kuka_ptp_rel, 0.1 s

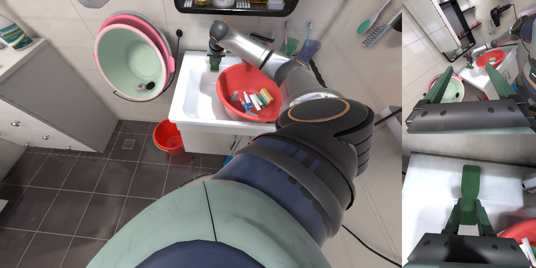R joints 49 59 -42 81 -140 79 57, 555 -524 110, 40 -39 -83, -70 -72 0, 28. L joints 38 33 9 130 -68 78 -34, 330 108 434, 14 -99 -7, -91 -11 -39, 80. Torso joints 262. Camera 90 -42 539, 37 -31 -87, -64 -77 0

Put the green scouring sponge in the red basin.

R: PTP_REL {A1 1.10, A2 -1.70, A3 -0.50, A4 -1.17, A5 -0.89, A6 0.47, A7 0.11}
R: GRIP(27.5)
L: PTP_REL {A1 0.05, A2 0.01, A3 -0.03, A4 0.09, A5 -0.03, A6 -0.04, A7 0.09}
